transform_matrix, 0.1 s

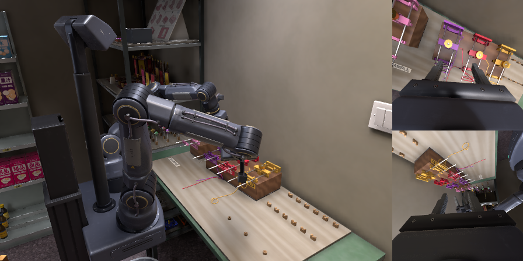R 369 -318 1081, 37 70 -62, -89 46 -1, 50. L 526 -19 1031, 35 1 -94, 30 -95 11, 70. Base. Camera -165 -977 1522, 47 80 -37, 86 -51 -2
right matrix: -0.279 -0.888 0.365 0.369 -0.551 0.460 0.697 -0.318 -0.787 -0.006 -0.617 1.081; gripper: 0.050
left matrix: 0.886 0.305 0.348 0.526 0.323 -0.946 0.006 -0.019 0.332 0.107 -0.937 1.031; gripper: 0.070
base: 0.000 0.000 0.000

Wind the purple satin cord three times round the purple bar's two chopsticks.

right matrix: -0.279 -0.888 0.365 0.369 -0.551 0.460 0.696 -0.318 -0.786 -0.007 -0.618 1.081
left matrix: 0.881 0.328 0.340 0.469 0.344 -0.939 0.016 -0.004 0.324 0.103 -0.940 1.043
